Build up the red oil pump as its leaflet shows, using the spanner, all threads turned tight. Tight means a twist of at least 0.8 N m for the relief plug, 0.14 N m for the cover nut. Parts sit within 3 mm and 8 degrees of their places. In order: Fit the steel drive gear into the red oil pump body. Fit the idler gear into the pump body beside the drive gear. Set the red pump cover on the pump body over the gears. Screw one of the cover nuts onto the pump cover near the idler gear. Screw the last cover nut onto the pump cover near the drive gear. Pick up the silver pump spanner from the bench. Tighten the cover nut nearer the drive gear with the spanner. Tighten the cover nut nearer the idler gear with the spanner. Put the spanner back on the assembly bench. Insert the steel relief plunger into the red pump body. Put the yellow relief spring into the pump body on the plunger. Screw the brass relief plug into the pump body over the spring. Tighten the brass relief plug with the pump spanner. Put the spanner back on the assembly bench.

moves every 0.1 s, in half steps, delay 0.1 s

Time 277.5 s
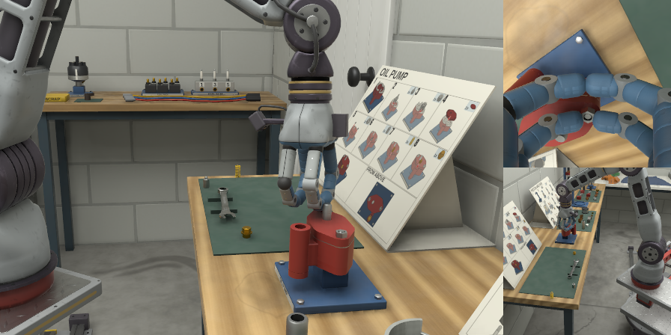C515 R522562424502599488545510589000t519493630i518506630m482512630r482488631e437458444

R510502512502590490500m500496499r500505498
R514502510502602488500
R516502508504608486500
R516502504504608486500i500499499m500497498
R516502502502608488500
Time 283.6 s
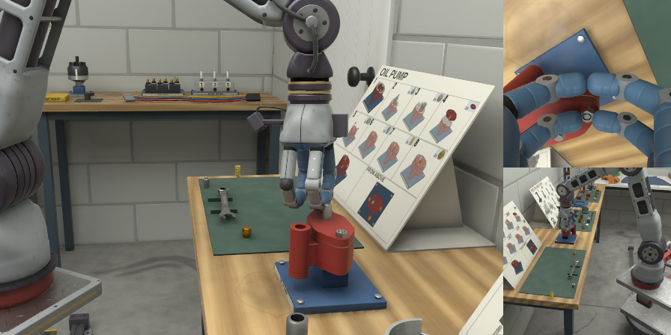C515 R522562423502599488536511593000t519494631i518507631m482512631r482488631e436458444

R500500502500508500500i500498497m500495498r500505498
R502500504502530498500t500502498i500495497m500492497r500507497
R504502508502556494500t500501500i500498499m500494498r500505498
R508502510502582490500i500499500m500495498
R512502510502600488500
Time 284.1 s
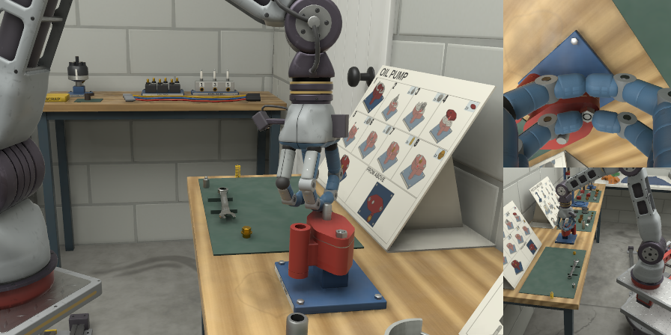C515 R523562424502599488562509578000t519493630i518506629m482511631r482488631e437458445

R514502508502606486500
R516502506504608486500t500500499i500499499
R516502504504608486500
R516502500504608488500
R516502498502606488500t500502499i500498499m500494497r500506497
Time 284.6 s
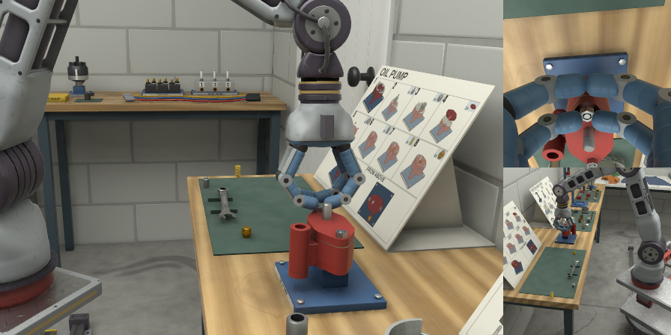C515 R526562426502599488600498500000t519492630i518506630m482511631r482488631e440459445

R516500494502604488500t500504498i500494497m500490495r500509495
R512500494502588488500t500505497i500493495m500489493r500511494
R508500494502566490500t500502499i500496498m500492495r500508496
R504502496502536494500t500500499i500499499m500494496r500506497
R502502500500504500500t500495501i500505501m500499498r500501499
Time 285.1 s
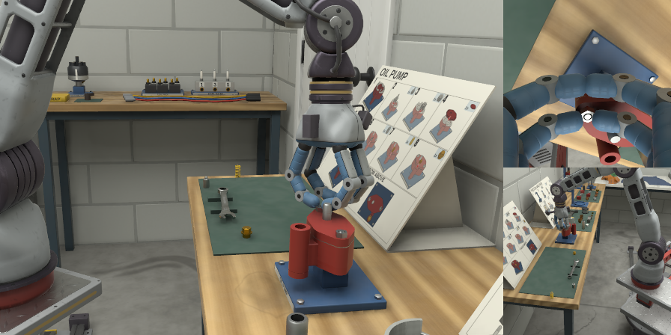C515 R530562424502599488563490423000t519493629i518505629m482512631r482488631e443461444

R498502504498470504500t500492501i500509501m500502499r500498500
R494502506498442506500m500503499r500497500
R490500506498416510500i500506501
R486500506498400512500
R484502504498394512500
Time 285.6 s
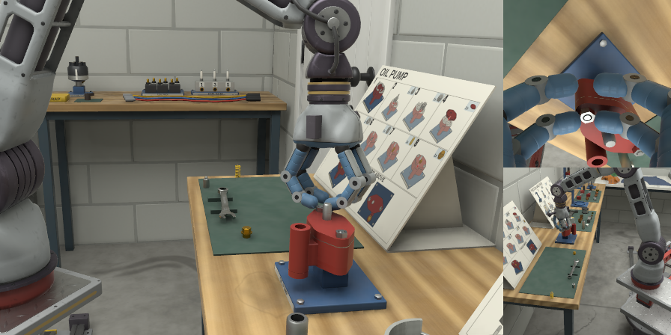C515 R528562426502599488592493460013t519485630i518514630m482514630r482486630e441460445

R484502502498394514500
R484500498498392514500
R484498494498392514500
R486498492498392512500
R488500490498396512500t500502500i500499500m500499500r500502500
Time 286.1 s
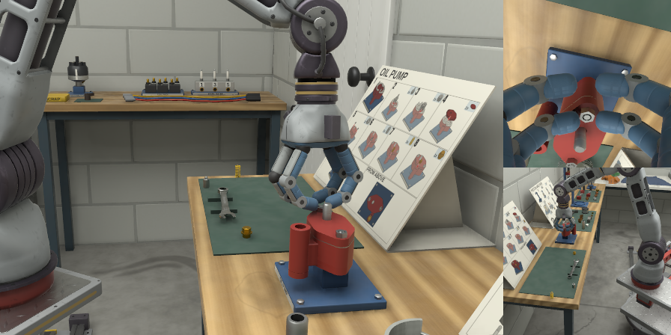C515 R524562425502599488583505556014t519485630i518515630m482515630r482485630e438459445

R490500490498412510500t500506500i500495500m500495500r500505500
R494498490498434508500
R498498494498462504500i500495500m500495500r500505500
Rt500503500i500495500m500501500r500499500
Rt500503500i500495500m500500499
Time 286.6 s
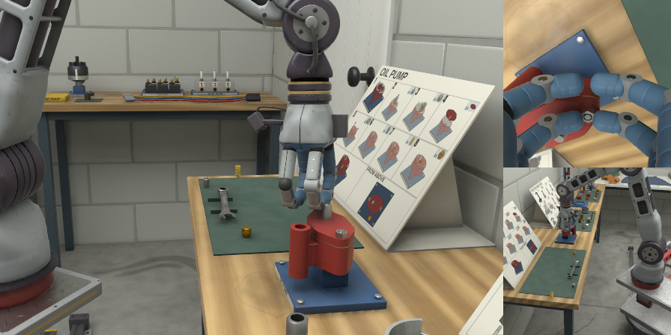C515 R522562423502599488535510593003t519491630i518510630m482512631r482488631e436458444

Rt500503500i500495500r500499499
R502500502500506500500t500504500
R502500504500530498500t500500499i500498498m500497499r500504498
R504502508502560494500t500501499i500497498m500496499r500505498
R508502510502586490500
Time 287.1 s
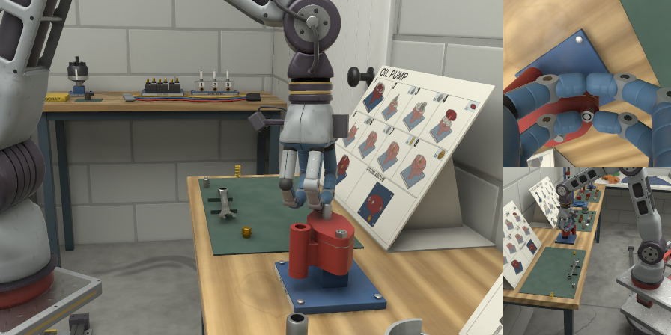C515 R522562424502599488549510587000t519493631i518506631m482512630r482488631e437458444

R512502512502600488500
R514502510502606486500r500505498
R516502506504608486500
R516502502504608488500
R516500500502608488500
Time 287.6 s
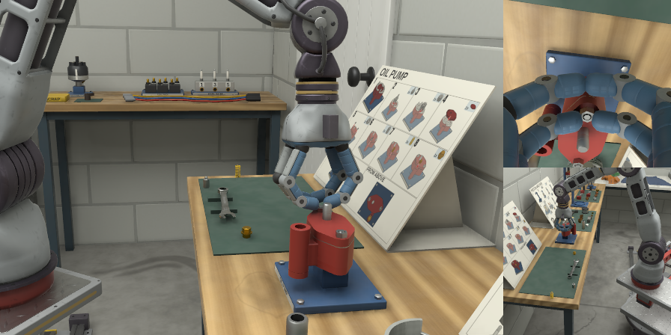C515 R526562426502599488599499510000t519493630i518506630m482511631r482488631e440460445

R516500496502606486500
R516500494502604486500
R512500494502588488500
R508500494502566492500
R504500496502534496500t500499499i500500499m500497498r500503499
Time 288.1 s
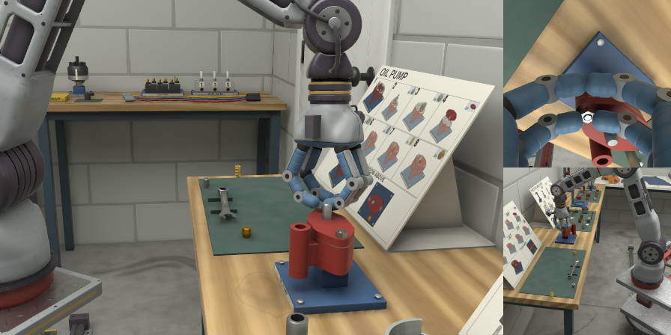C515 R529562425502599488573490433000t519493630i518506630m482512631r482488631e442461444

R502500500500504498500t500496500i500505500m500500499r500499500
R498502502500472502500t500493500i500508500m500502499r500497500
R494502506498442506500
R488502506498416510500m500503500r500497500
R486500506498400512500m500501500
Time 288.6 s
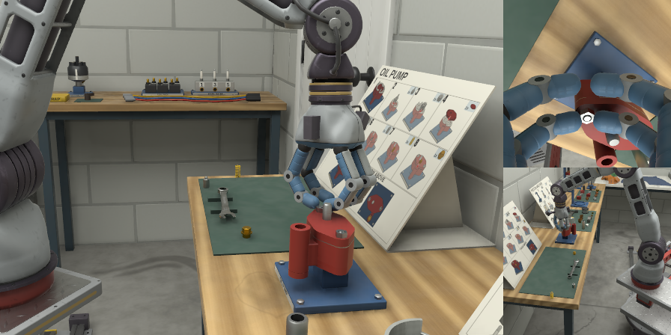C515 R529562425502599488582491444011t519486630i518513630m482513630r482486631e442460444

R484500504498394514500i500501500
R484500502496394514500r500501500
R484500498496394514500r500501500
R484500494498392512500
R486500492498392512500
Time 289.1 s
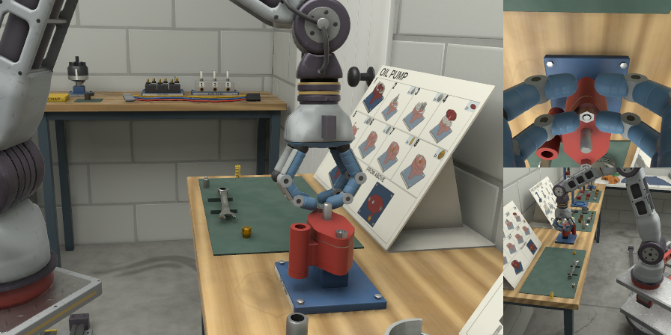C515 R525562426502599488592503538013t519486630i518514630m482514630r482486630e438459445

R488500490498396514500t500502500i500498500m500499500r500502500
R492500490498412512500t500505500i500495500m500495500r500505500
R494498490498434508500
R498498494498464504500t500504500i500495500m500495500r500501500
Rt500503500i500495500m500501500r500499500
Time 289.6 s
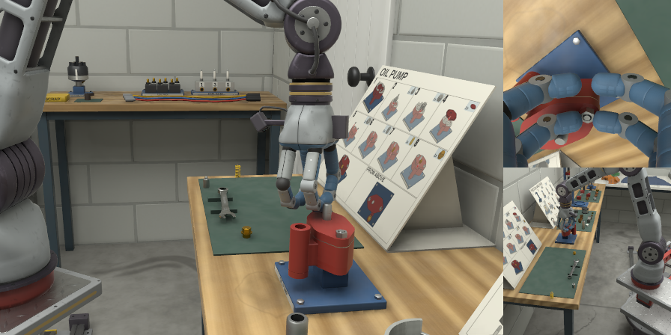C515 R522562423502599488541510591005t519489630i518511631m482512631r482488631e437458444

Rt500503500i500495500m500500499
Rt500503500i500496500
R500500500500502500500t500504500
R500500502500508498500t500500499i500497498m500497499r500504498
R502500506502530496500t500501499i500496498m500496499r500505498
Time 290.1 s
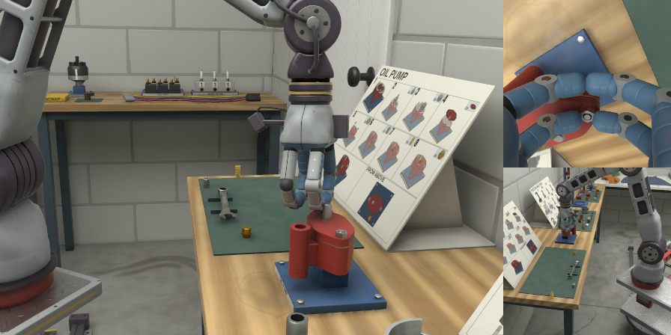C515 R522562423502599488537511592000t519493631i518506631m482512630r482487631e437458444

R504502508502556494500i500496497m500496499
R508502510502582490500
R512502510502598488500
R514502508502606488500
R516502506504608488500m500496498
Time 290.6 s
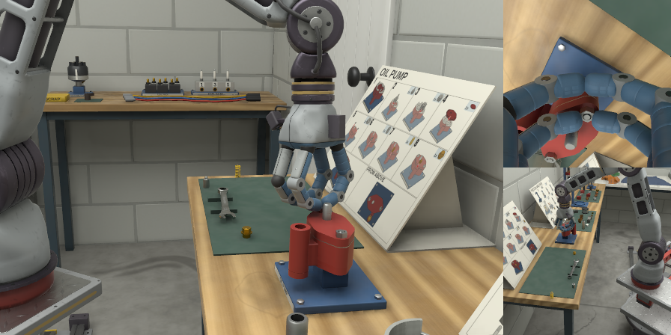C515 R524562426502599488587504549000t519492631i518505630m482511631r482488631e439459445

R516500504504608486500
R516500500502608486500
R516500496502608488500
R516500494502604488500
R512500494502588488500
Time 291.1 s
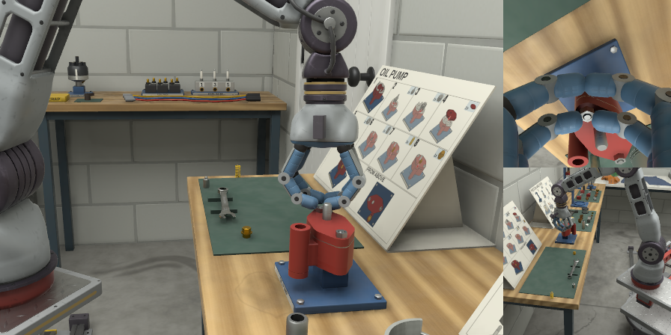C515 R528562425501599488588493452000t519492631i518505630m482511631r482488631e442461444

R508500494502566490500
R504500496502536494500t500499499i500500499m500498498r500502498
R502500498500512498500t500494500i500507500m500502499r500498500
Rt500491501i500511501m500504500r500496500
Rt500493500m500505500r500495500
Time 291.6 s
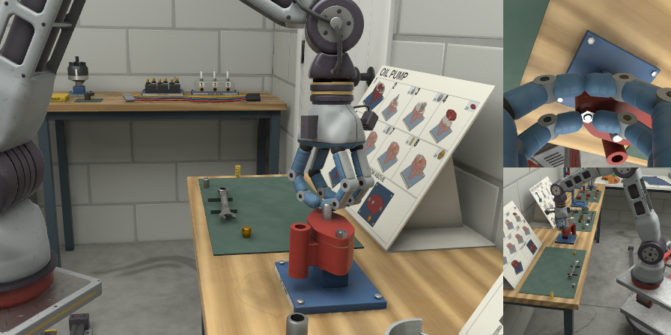C515 R530562424502599488561489421003t519489630i518508630m482512630r482488630e443461444

Ri500507500
Rm500502500r500498500
hold
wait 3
R500498502t500498500i500501500m500502500r500499500
R496486506500498500500t500495500i500504500m500505500r500496500
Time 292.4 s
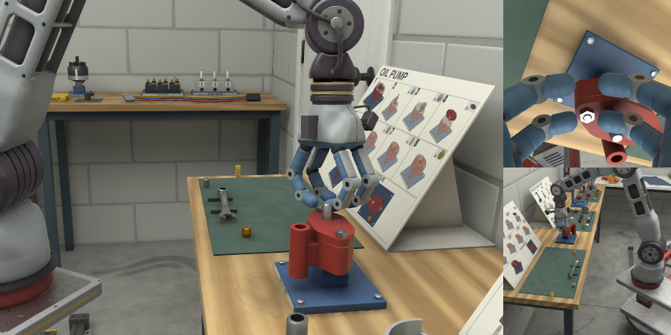C515 R530562424502599488561489422018t519484630i518517630m482517631r482483630e443461444

R490474516500494498500m500504500
R474476544500484490500
R456490574500474482500
R440504596498464472500r500499500
R434514606498456466500
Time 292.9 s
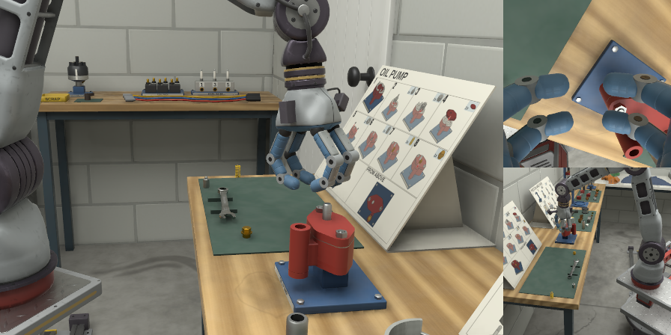C515 R522558439517598488573480434026t519479630i518521630m482521631r482479631e426455449

R432520610500450472500
R434524610500446484500
R436526610500446498500
R438526610500446512500
R440530612498448528500
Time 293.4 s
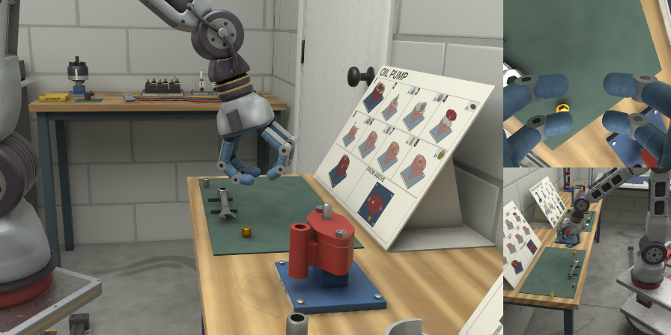C515 R505564470530595501592471476026t519479630i518521630m482521631r482479631e409451452

R442530610494452540500
R448528602492462540500
R454522590494472532500
R464518570496484522500
R476512548498492512500
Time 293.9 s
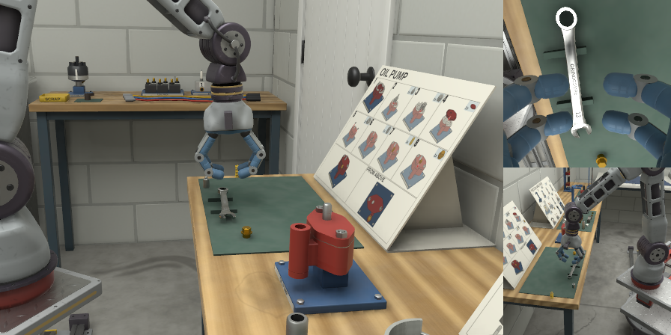C515 R491571493503600500600497506026t519479630i518521630m482521631r482479631e418453459

R488506524
hold
hold
hold
R502506490t500501501i500499500m500499500r500501500
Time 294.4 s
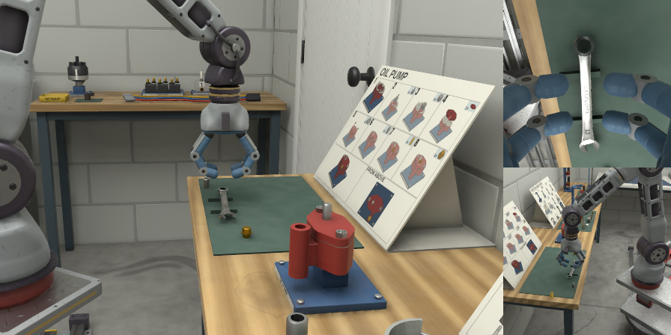C515 R489572498500600500600500508026t519479630i518521630m482521631r482479631e421454462

R502512478t500503499i500496498m500495498r500505498
R502526470t500502500i500499500m500498500r500501500
R504538468t500502499i500497499m500497499r500503499
R502542476500498500500t500504499i500494498m500495498r500505498
R500538486t500500501i500500501m500501501r500500501
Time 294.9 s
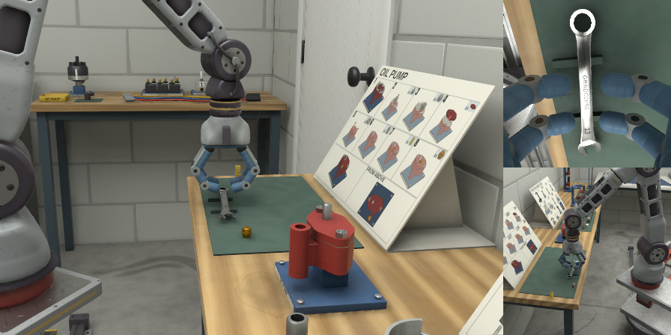C515 R489579491500600500600500509020t519482630i518517629m482517630r482483629e424455462

R500534492m500502501
R502524498r500497502
R500512500
hold
hold
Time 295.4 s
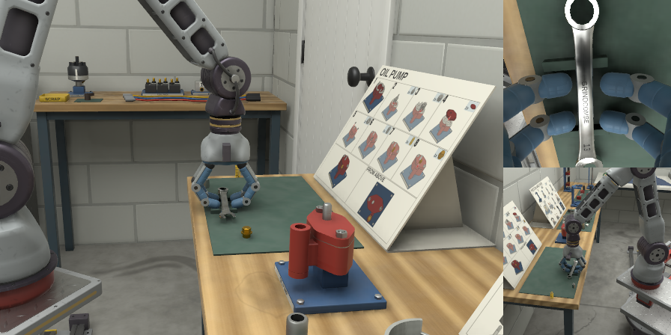C515 R489585490500600500600500509021t519481631i518518631m482518631r482482631e427456463

R500500500t500503500i500498500m500498500r500502500
Rt500507500i500495500m500495500r500505500
hold
Ri500495500m500495500r500505500
Rt500503500i500495500m500495500r500505500
Rt500498500i500500499m500495500r500501500
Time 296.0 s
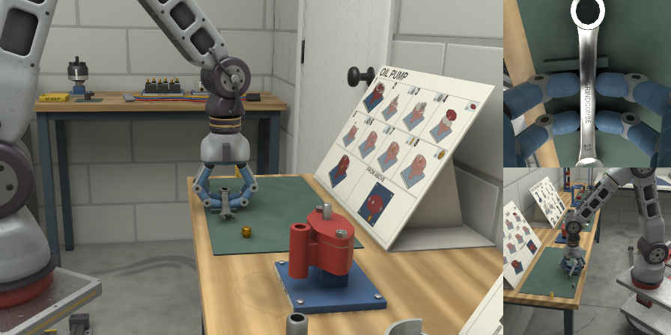C515 R489585490500600500600500509011t519487631i518514631m482514631r482486631e427456463

Rt500501498i500496498m500496498r500504498
Rt500504496i500491495m500492495r500509495
Rt500508494i500488493m500489492r500513491
Rt500507495i500489494r500513492
Rt499506496i500491495m500490494r500512493
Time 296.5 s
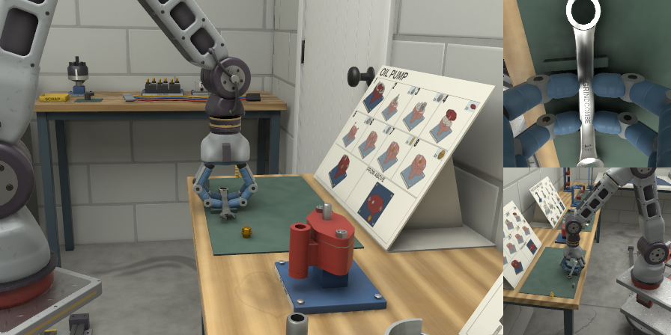C515 R489585490500600500600500509008t519488629i518511629m482512630r482488630e427456463

hold
Rt500506497
R500498500
R500488500
R500476498500498498500
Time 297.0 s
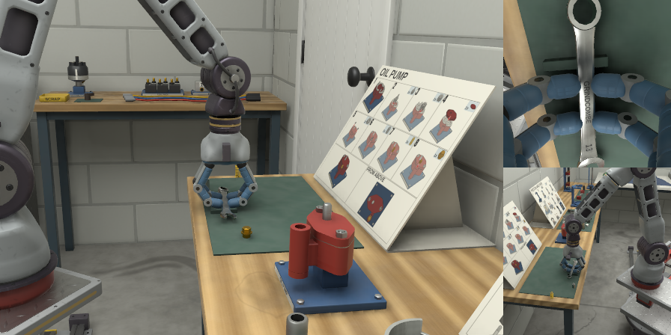C515 R489584490500600500600500509006t519489629i518511630m482512630r482489629e427455462

R504460488502490494500t500502500i500494497m500493496r500506498
R508446472504482486500t500499501i500497499m500496498r500502500
R514440444506470474500
R520442416504460464500i500497498
R526450398494452468500
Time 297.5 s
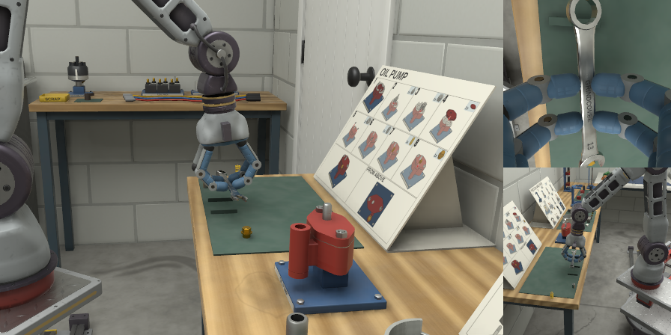C515 R493570478518598506594481530008t519488630i518511630m482512630r482488630e409451453

R532458388484446480500i500498498
R538468382480446502500
R540476380480448520500
R538488390484456530500m500496497
R534494404490468532500
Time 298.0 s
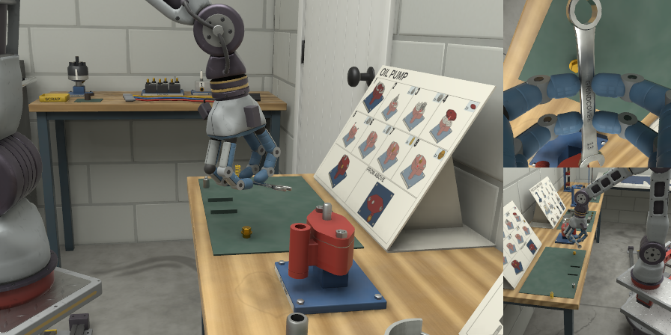C515 R502562448511599501569491572008t519488630i518511630m482512630r482488630e413452450

R526502428496480524500
R518508452498490512500
R508506476
hold
hold
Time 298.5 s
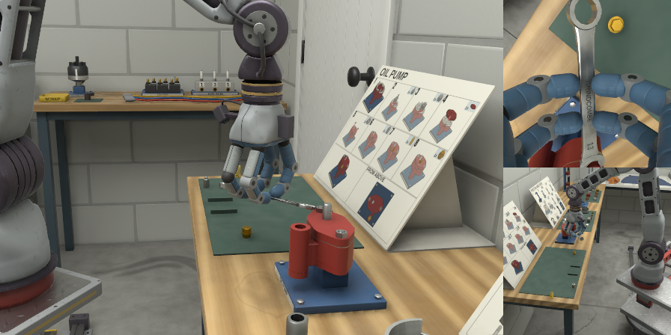C515 R505563436500600500562500578008t519488630i518511630m482512630r482488630e423454447

R500500500
R500500502
R496494512500504498500
R492486526500508494500
R482490550500516486500
R472498574502524476500
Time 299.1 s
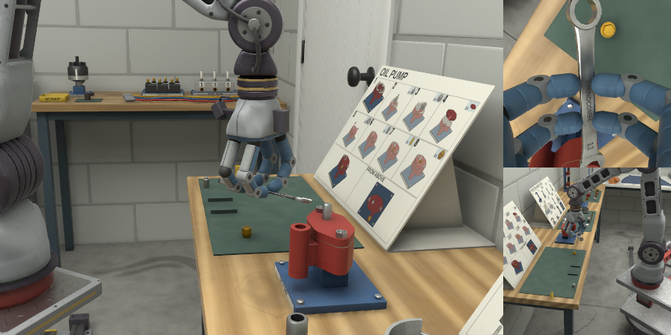C515 R503562442505600500567497574008t519488630i518512630m482512630r482488630e417453449

R466508594508534468500
R462518606516542468500
R462526610520546482500
R464532610520546500500
R468540608514546520500
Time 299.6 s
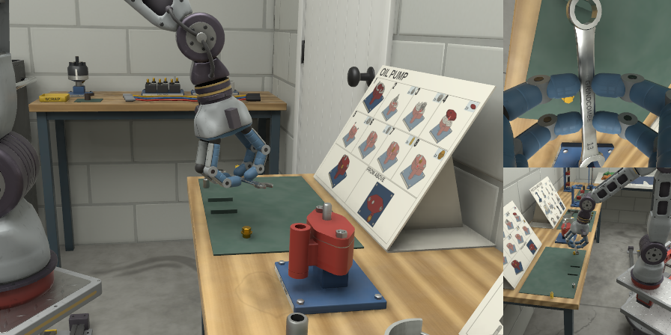C515 R495567470525597504587476542008t519488630i518512630m482512630r482488630e404451451

R470548602506542534500
R478552584500534536500
R484552562496526528500
R490546536496514518500
R496536516
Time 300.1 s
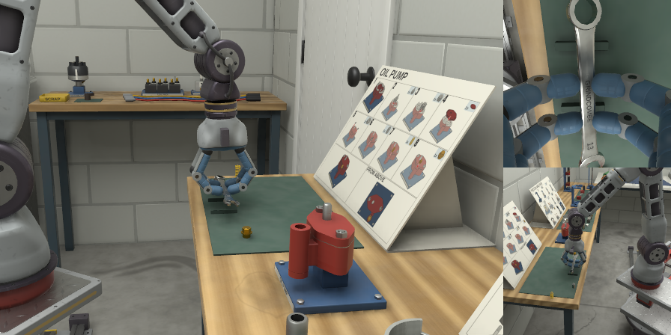C515 R489580490501600500599499515008t519488630i518512630m482512630r482488630e423454461

R500526504
R500520500
R500510500
hold
R500500500
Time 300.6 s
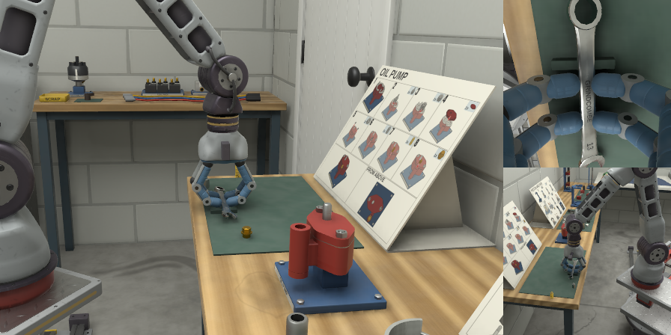C515 R488584490500600500599500515008t519488630i518511630m482512630r482488630e426455463

hold
Ri500498499m500497498r500502499
Ri500499500m500499499r500501500
Rt500499500i500501500m500501500r500499500
hold
Rt500498500i500501500m500501500r500499500
Ri500502500m500501500r500499500
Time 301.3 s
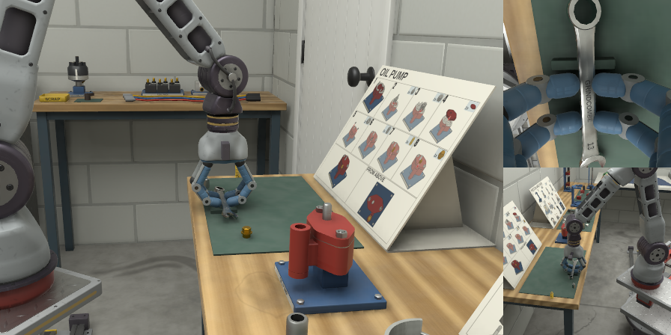C515 R488584490500600500599500515009t519487630i518512630m482513630r482487630e426455462

Rt500497500i500504500m500504500r500497500
Rt500495500i500506500m500506500r500494500
hold
Rt500497501i500504501m500503501
Rm500502501
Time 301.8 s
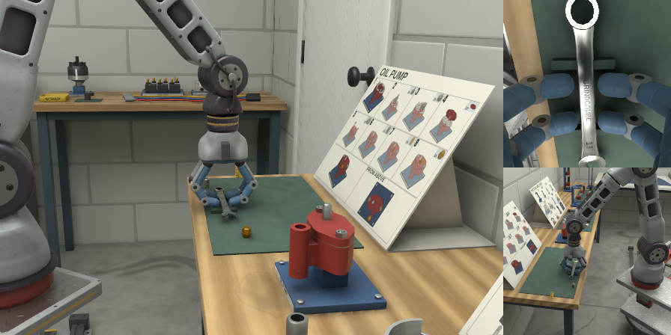C515 R488584490500600500599500515021t519481630i518518630m482518630r482482630e426455462

hold
R500498500t500499500i500501500r500499500
R500486500t500498500i500502500m500502500r500498500
R500470502
R498454514
R494446526
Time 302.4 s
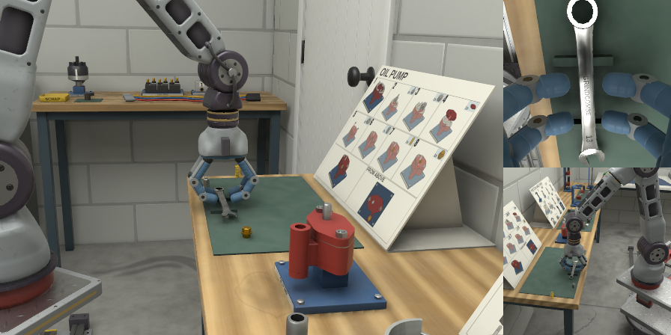C515 R488580491500600500599500515026t519479631i518521631m482521631r482479630e422454461

R494458530
R494478530
R496492520500502502500
hold
hold
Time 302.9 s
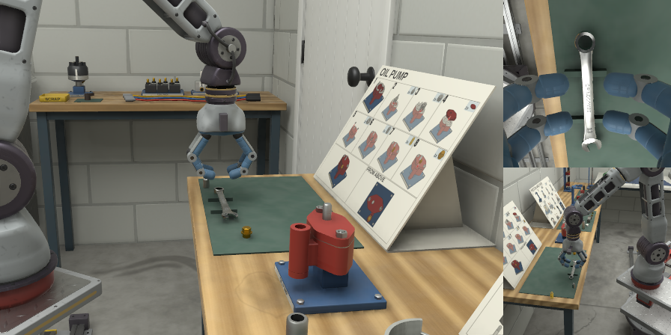C515 R487572497500600500599500515026t519479631i518521631m482521631r482479630e419454461

hold
R502506490t500502500i500499500m500499500
R506512478500498500500t500504499i500496499m500496499r500504499
R508526470t500502500i500499500m500499500r500501500
R508538468500496500500t500501499i500498499m500498499r500502499
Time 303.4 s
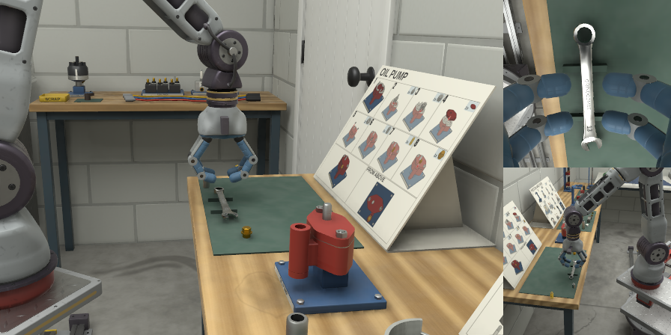C515 R488575493500600500599500515021t519482630i518519630m482519630r482481630e421454461

R506542474t500499500i500500501m500500501r500500501
R504538484500498498500
R502532494
R500524500
R498514500
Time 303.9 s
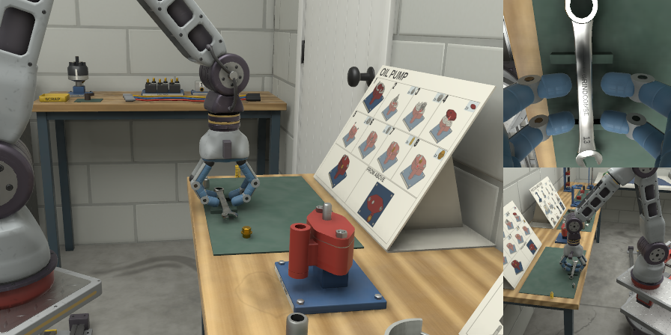C515 R489584489500600500599500517022t519481630i518519631m482519631r482481631e426455462

hold
R500500500i500500499m500500499
Rt500502500i500498499m500498499r500502499
Rt500505501i500494500m500494500r500505500
Rt500505500i500495500m500495500r500505500
Ri500495500m500495500r500505500
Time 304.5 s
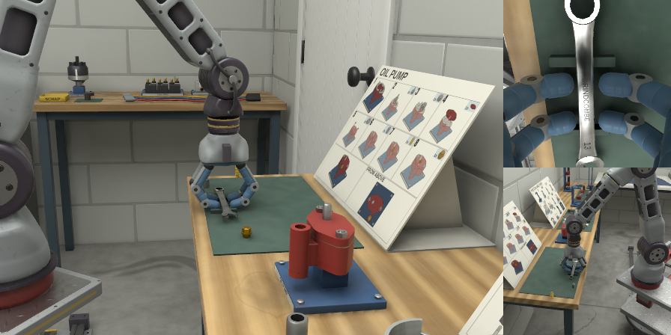C515 R489585489500600500599500517015t519485631i518515631m482515631r482484631e427456462

Rt500503500i500495500m500495500r500505500
Ri500495500m500495500r500505500
Rt500499500i500499500m500499500r500501500
Rt499501498i500495497m500495497r500505497
Rt499505496i500491494m500490494r500510494
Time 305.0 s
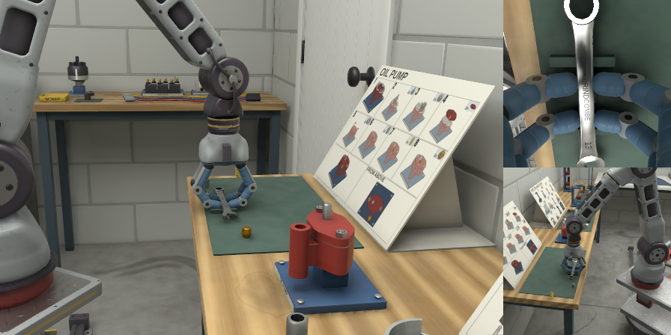C515 R489585489500600500599500517011t519485631i518512631m482513631r482486631e427456462

Rt500508495i500488492m500488492r500513492
Rt500507496i500490494
hold
Rm500489494
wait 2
R500486500
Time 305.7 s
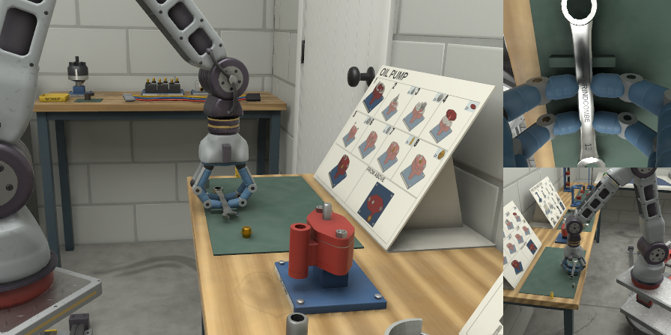C515 R489585489500600500599500517008t518487630i518511629m482512630r482487630e427456463

R500472498500498500500
R504458488502490494500
R508448472504482486500
R514440442504472472500
R522440414504464462500
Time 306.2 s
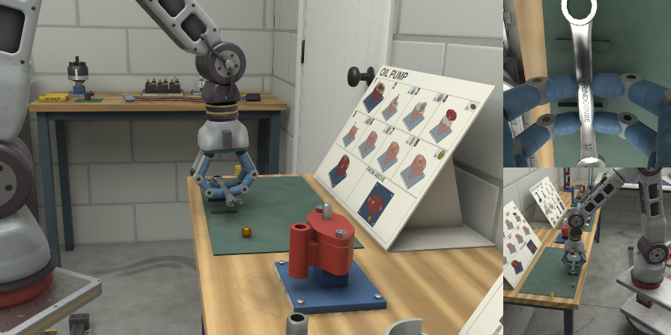C515 R490575485508600503596492527008t518487630i518511629m482512630r482487630e414452456

R530448396496456468500
R536460388484452482500
R540470382480452504500
R542476382480456522500
R540486392486462530500
